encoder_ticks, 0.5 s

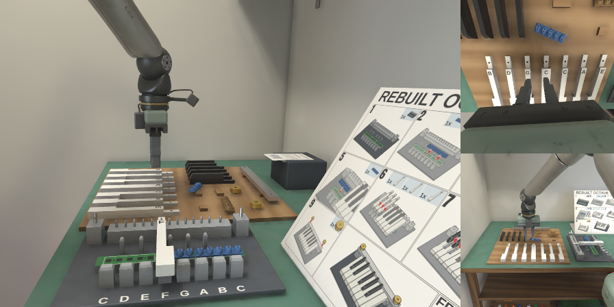R joints 40 32 -1 101 0 48 45, 432 -344 78, -1 0 -100, -100 -7 1, 24. Torso joints 520. Base. Camera -345 -347 262, 95 -22 -21, -21 -98 4
2504,2406,2033,3193,2052,2597,2554,24,520,0,0,2048

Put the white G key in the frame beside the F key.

2482,2459,2026,3161,2067,2574,2605,24,520,0,0,2048
